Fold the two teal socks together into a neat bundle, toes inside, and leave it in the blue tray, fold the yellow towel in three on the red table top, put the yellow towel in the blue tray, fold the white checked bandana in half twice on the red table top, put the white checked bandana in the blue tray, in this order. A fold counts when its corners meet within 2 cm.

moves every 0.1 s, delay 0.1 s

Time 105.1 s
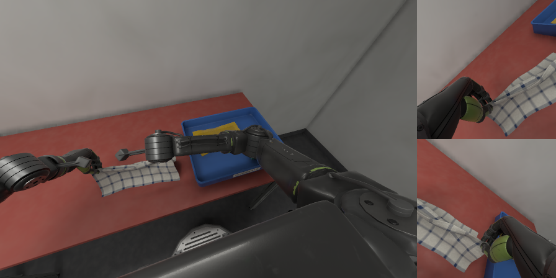C551 R459618326500600499478501598000t516542622i521556624m504553624r487552621l473554609e536587324 L396618312500600499522499402000t516459623i521445625m504444625r488449622l472448609e366559218

R501470476500496500500e488466512 L505473466500496500500
R500475475499495500500e488468509 L504479464500495500500
R500480478500495500500e490472507 L504484468500495500500
R500485483500496500500e491477504 L504488475500497500500
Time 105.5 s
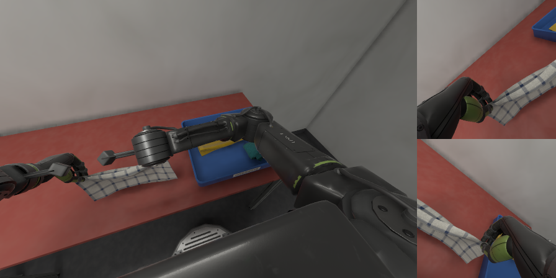C551 R459606316500600500472500596000t516542622i521556624m504553624r487552621l473554609e532573329 L397607298500600500529500404000t516459623i521445625m504444625r488449622l472448609e368553204

R501492491e495487502 L503493486499498500500
hold
hold
hold
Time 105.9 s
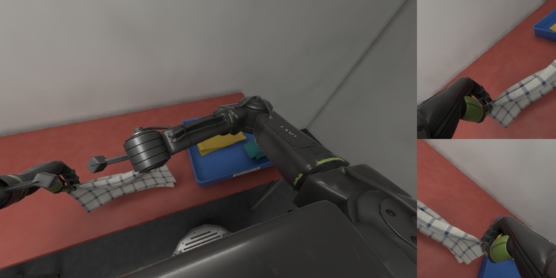C551 R459604313500600500470500595000t516542622i521556624m504553624r487552621l473554609e531569330 L397605293500600499531499405000t516459623i521445625m504444625r488449622l472448609e369551202

hold
hold
hold
hold
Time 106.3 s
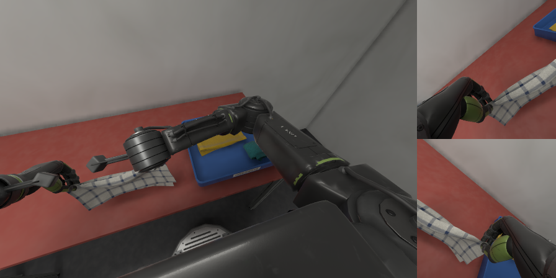C551 R459604313500600500470500595000t516542622i521556624m504553624r487552621l473554609e531569330 L397605293500600499531499405000t516459623i521445625m504444625r488449622l472448609e369551202

hold
R500512502e502494502 L500513503
R499524506500500499500e504488504 L498526506500501500500
R497528513e504489503 L496530512
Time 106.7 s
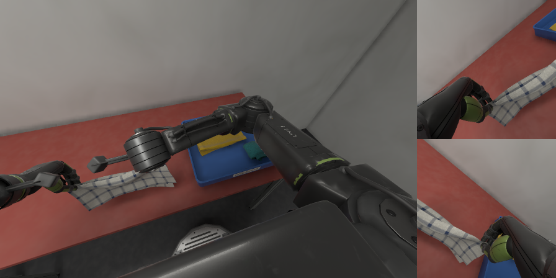C551 R458608314500600500469500595000t516542622i521556624m504553624r487552621l473554609e531567331 L397609294500600499531499405000t516459623i521445625m504444625r488449622l472448609e368552203

R495527518499500500500e506501501 L495528518
R494524524e507507500 L493524524
R493520528 L492518528
R492516530e503512498 L491513530
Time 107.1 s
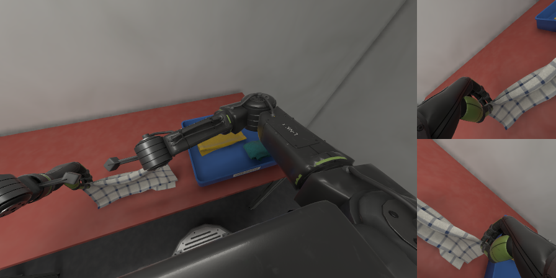C551 R456620323501600499469502595000t516542622i521556624m504553624r487552621l473554609e534568331 L394621303501600499530499405000t516459623i521445625m504444625r488449622l472448609e367558213

R492516530e502511498 L491511532
R492517529501500501500 L491512531
R492519527 L491515529
R494519521 L493516523
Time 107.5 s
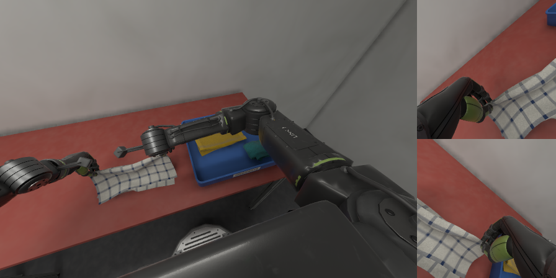C551 R451627336501600499469501595000t516542622i521556624m504553624r487552621l473554609e534572330 L389628317501600499530498405000t516459623i521445625m504444625r488449622l472448609e367564225

R496515515 L495514517
R499508507 L498507509
hold
hold
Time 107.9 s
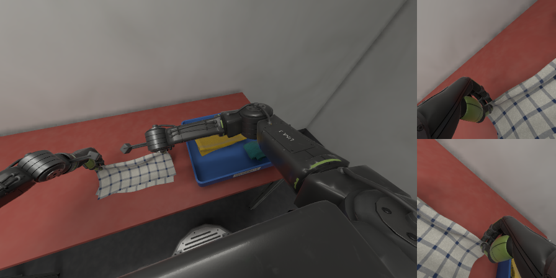C551 R450633341501600499469501595000t516542622i521556624m504553624r487552621l473554609e534575329 L387633323500600499530499405000t516459623i521445625m504444625r488449622l472448609e368567229

hold
R501499500
R501497500 L501498499
R501488497 L502493497
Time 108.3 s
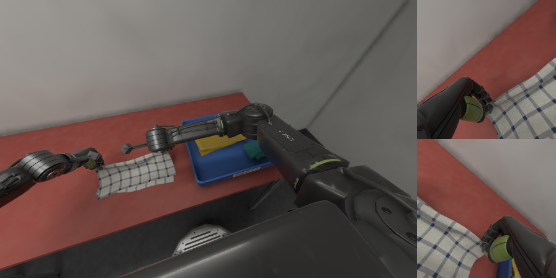C551 R450633341501600499469501595000t516542622i521556624m504553624r487552621l473554609e534574329 L387633323500600499530499405000t516459623i521445625m504444625r488449622l472448609e368567229

R502479494 L503486493
R503474493e500485504 L504483491
R503473493 L504483492501500501500
R502476494 L503485493
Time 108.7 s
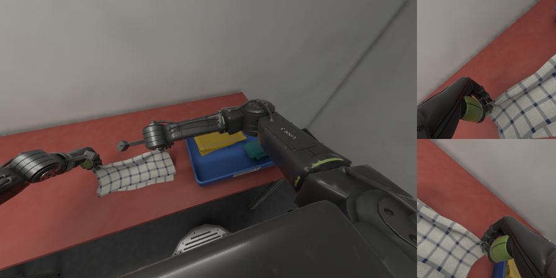C551 R450624339500600500469501595000t516542622i521556624m504553624r487552621l473554609e534569330 L388628321500600499530499405000t516459623i521445625m504444625r488449622l472448609e367564226

R502481495 L502487494
R501489497 L502492497
hold
hold
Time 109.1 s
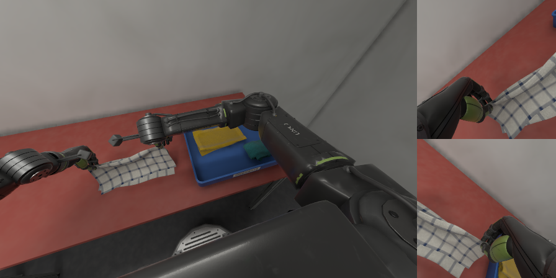C551 R450618338500600499469501595000t516542622i521556624m504553624r487552621l473554609e534567331 L389624319500600500530500405000t516459623i521445625m504444625r488449622l472448609e367563224

hold
R504494492 L504488492
R506490484 L506478483
R508489478 L508475476500499499500
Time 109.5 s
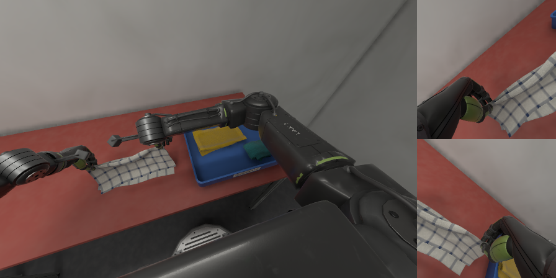C551 R451616335500600499469501595000t516542622i521556624m504553624r487552621l473554609e534567331 L390619315500600500530500405000t516459623i521445625m504444625r488449622l472448609e367561221

R510491474 L510479473499499499500
R511493471e498498500 L511485470
R511495469 L512490470
R509497472500500500500 L510494473
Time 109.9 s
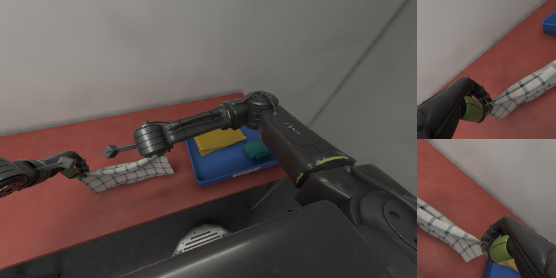C551 R455613323500600500469500595000t516542622i521556624m504553624r487552621l473554609e534566331 L394613303500600499531499405000t516459623i521445625m504444625r488449622l472448609e367556211

R508498478 L508497478
R505498488 L505498487
R502499496
hold
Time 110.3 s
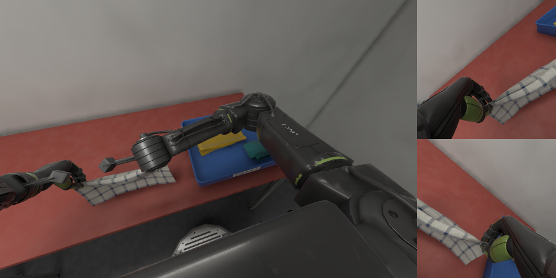C551 R457613317500600500470500595000t516542622i521556624m504553624r487552621l473554609e532567331 L395612297500600499531499405000t516459623i521445625m504444625r488449622l472448609e368554206

hold
hold
hold
hold
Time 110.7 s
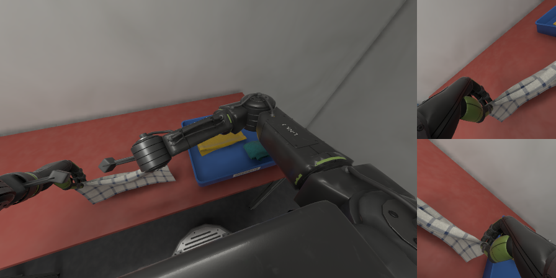C551 R457613317500600499470501595000t516542622i521556624m504553624r487552621l473554609e532567331 L396612297501600499531499405000t516459623i521445625m504444625r488449622l472448609e368554206

hold
hold
hold
hold
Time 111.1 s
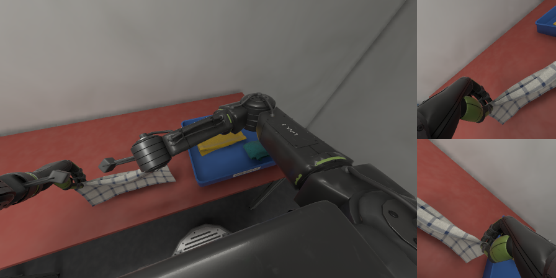C551 R457613317500600499469501595000t516542622i521556624m504553624r487552621l473554609e532567331 L395612297501600499531499405000t516459623i521445625m504444625r488449622l472448609e368554206

hold
hold
hold
hold
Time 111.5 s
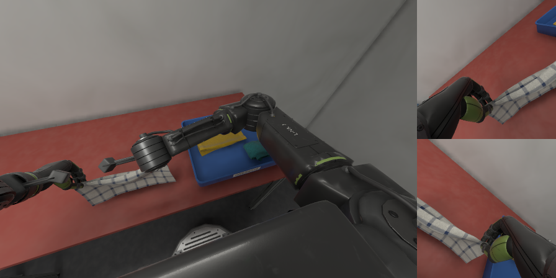C551 R457613317500600500469500595000t516542622i521556624m504553624r487552621l473554609e532567331 L395612297501600499531499405000t516459623i521445625m504444625r488449622l472448609e368554206

hold
hold
hold
hold
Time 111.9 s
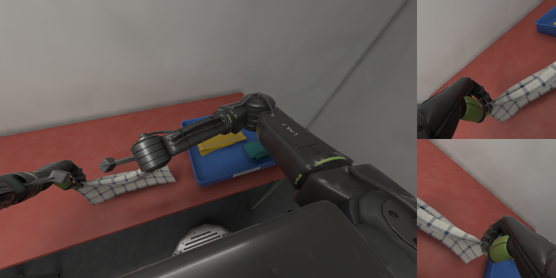C551 R457613317500600500469500595000t516542622i521556624m504553624r487552621l473554609e532567331 L395612297501600499531499405000t516459623i521445625m504444625r488449622l472448609e368554206

hold
hold
R503508496 L503507496
R503517494 L503517494501501500500
R500522503 L500522503
